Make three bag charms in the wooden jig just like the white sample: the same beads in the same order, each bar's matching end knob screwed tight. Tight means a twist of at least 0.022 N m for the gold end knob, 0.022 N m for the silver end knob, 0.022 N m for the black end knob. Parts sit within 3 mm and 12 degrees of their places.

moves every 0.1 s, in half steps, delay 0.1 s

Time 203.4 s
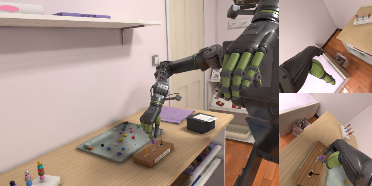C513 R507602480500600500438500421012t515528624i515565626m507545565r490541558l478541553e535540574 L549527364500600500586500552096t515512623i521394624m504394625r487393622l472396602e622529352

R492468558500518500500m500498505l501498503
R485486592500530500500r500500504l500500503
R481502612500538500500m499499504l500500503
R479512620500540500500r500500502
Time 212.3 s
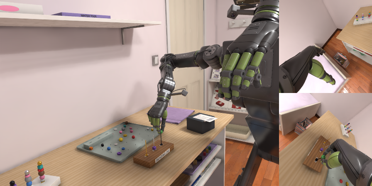C513 R516603491500600500439500421005t515532625i516559626m507545565r490543557l478542552e542532583 L549527365500600500586500552096t515512623i521394624m504394625r487393622l472396602e622529352

R503508501
R503508501
R503508501
R500508500
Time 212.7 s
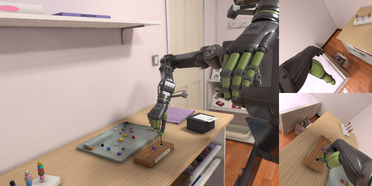C513 R516605491500600500439500421005t515532625i516559626m507545565r490543557l478542552e542533582 L549527364500600500586500552096t515512623i521394624m504394625r487393622l472396602e622529352

R500508500
R503504501
hold
hold
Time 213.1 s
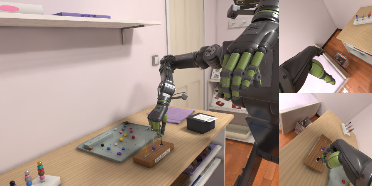C513 R516607491500600500439500421005t515532625i516559626m507545565r490543557l478542552e542533582 L549527364500600500586500552096t515512623i521394624m504394625r487393622l472396602e622529352

hold
Rt501504499i501496499
R500496500t500499500i500499500
R500490500t500498500i500502500
R503482501t500496500i500504500
R504470500t500491500i499512499m500500502r500500502l500500501
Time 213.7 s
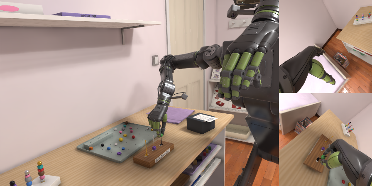C513 R516606491500600500439500421008t515529625i516561626m507545565r490543557l478542552e542533582 L549527364500600500586500552096t515512623i521394624m504394625r487393622l472396602e622529352

R499460503500502500500t500493499i499510499m500499505r500498503l501498503
R478460514500506500500t500497499i499506499m500500504r500497504l500499503
R452470528500514500500t500501500m499499506r500499503l501498505
R425492546500522500500i500499500m499499505r500500502
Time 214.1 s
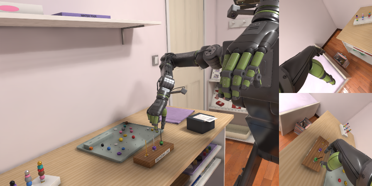C513 R512599493500600500436500423019t515523624i515570625m507544569r490540561l478540555e544528584 L549527364500600500586500552096t515512623i521394624m504394625r487393622l472396602e622529352

R408512556500528500500m500499504r500500502l501499504
R402524562500530500500m500500502r500500502l500500502
R403526560500532500500r500500502
R403530560500532500500m500501501r500500502l500500501
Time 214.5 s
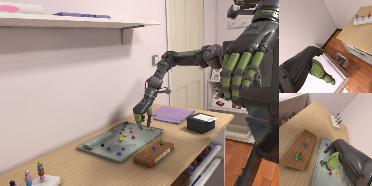C513 R492602505501600500422501438017t515524625i515570625m506543573r490540563l479539559e544528584 L549527365500600500586500552096t515512623i521394624m504394625r487393622l472396602e622529352

R406532557501532502500r500500502
R416532551501532502500r500500502e478522481
R430530542501532502500
R447526532501528502500
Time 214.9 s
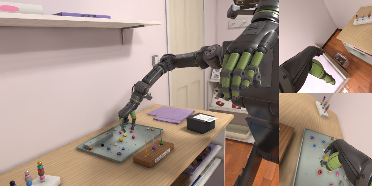C513 R473609516501600500409501458018t515524625i515570625m506544574r490540566l479539560e540533581 L549527365500600500586500552096t515512623i521394624m504394625r487393622l472396602e622529352

R465524523501524502500
R480518513501520502500
R492512505501514502500
R498506501
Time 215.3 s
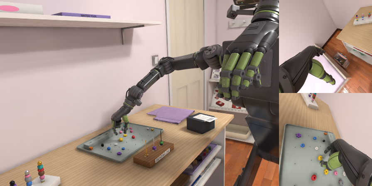C513 R465615521501600501403501474018t515524625i515570625m506544574r490540566l479539560e538537578 L549527365500600500586500552096t515512623i521394624m504394625r487393622l472396602e622529352

hold
R503498501
hold
hold
R502510499500502500500
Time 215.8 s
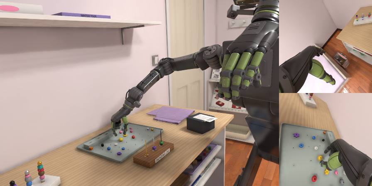C513 R465615521501600501403501475018t515524625i515570625m506544574r490540566l479539560e538537578 L549527365500600500586500552096t515512623i521394624m504394625r487393622l472396602e622529352

R502520499
R503528498
R503528498
R502522499
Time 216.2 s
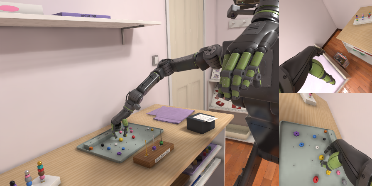C513 R465620521501600501403501476018t515524625i515570625m506544574r490540566l479539560e537540576 L549527365500600500586500552096t515512623i521394624m504394625r487393622l472396602e622529352

R503512501
R504504500
hold
R502498499
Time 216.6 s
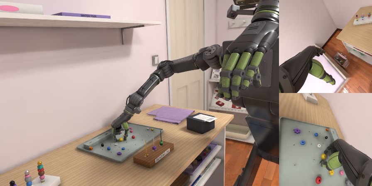C513 R465623521501600501403501476018t515524625i515570625m506544574r490540566l479539560e537541576 L549527365500600500586500552096t515512623i521394624m504394625r487393622l472396602e622529352

hold
Rt500506500i500495500
hold
Rt500506500i500495500
Rt500506500i501495500
